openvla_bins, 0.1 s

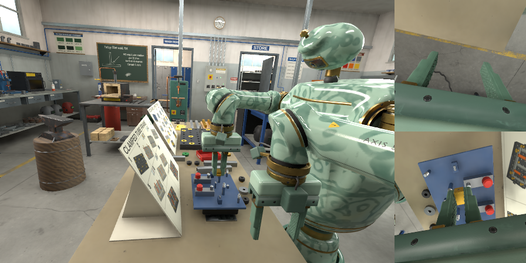R 66 124 564, -4 96 27, -100 -2 -9, 13. L 153 196 356, -5 97 26, 100 3 8, 69. Base. Camera 1264, 5 -96 -27

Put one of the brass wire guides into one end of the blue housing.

129 138 129 128 128 128 0 128 128 128 128 128 128 161 128 128 128
